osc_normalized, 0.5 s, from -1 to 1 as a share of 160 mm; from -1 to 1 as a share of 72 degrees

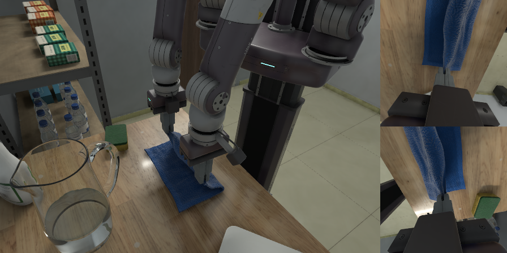R 404 -79 81, 0 0 -100, 93 -36 0, 4. L 475 109 80, -1 1 -100, -93 36 1, 4. Camera 795 336 532, -60 -51 -62, -66 75 3

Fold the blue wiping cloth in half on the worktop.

[0.153, -0.059, -0.156, 0.000, 0.000, 0.000, 0.88, 0.149, -0.059, -0.153, -0.001, 0.001, -0.006, 0.89]
